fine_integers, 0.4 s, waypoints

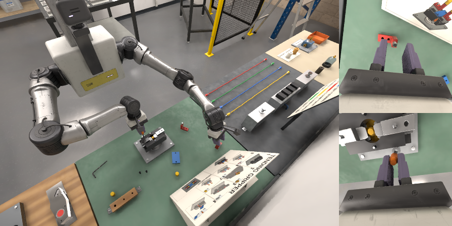R 455 37 119, 31 0 -95, -1 -100 0, 13. L 739 349 88, 40 8 -91, 20 -98 0, 32. Base. Camera 893 -89 868, -47 34 -81, 59 81 0
45549,3711,11872,-31014,105,-4948,1255,73924,34862,8832,-30158,-3095,-6394,3184,0,0,0

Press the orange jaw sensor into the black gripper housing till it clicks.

45516,3589,10952,-31016,97,-4943,0,73923,34856,8829,-30160,-3095,-6393,3184,1,20,4
